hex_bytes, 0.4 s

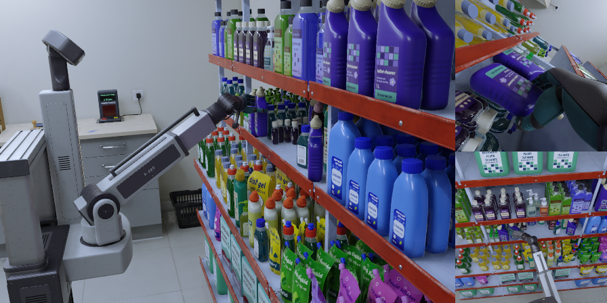R 127 360 1933, 90 21 37, -38 0 93, 82, tips 17 6 123, 22 102 120, 4 104 123, -12 104 119, -28 96 101. Base. Camera 832, -1 27 96, 100 4 0

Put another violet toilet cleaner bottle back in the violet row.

7DE53C7287698107A6478800800800800800800800800800800800800800800800800800800
